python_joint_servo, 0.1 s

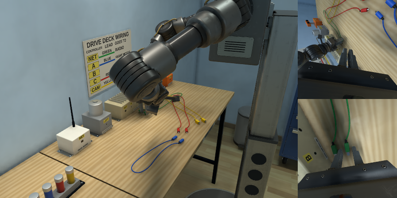R joints 68 -7 -122 55 -62 -3 85, 489 -53 24, -4 -12 -99, -96 28 0, 30. L joints 59 57 -115 128 -2 -23 125, 356 154 173, 29 -68 -67, 1 70 -71, 6. Torso joints 933. Base. Camera 12 1101 681, 33 -84 -42, -93 -36 0
right.servo_j([1.190, -0.129, -2.131, 0.963, -1.076, -0.055, 1.480])
right.gripper.move(0.030)
left.servo_j([1.023, 0.998, -2.001, 2.226, -0.027, -0.402, 2.188])
left.gripper.move(0.006)
torso.move(0.933)
base.move(0.000, 0.000, 0.000)

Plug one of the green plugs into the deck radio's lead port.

right.servo_j([1.162, -0.131, -2.114, 0.923, -1.073, -0.077, 1.442])
left.servo_j([1.022, 0.997, -2.001, 2.224, -0.026, -0.400, 2.188])
left.gripper.move(0.008)
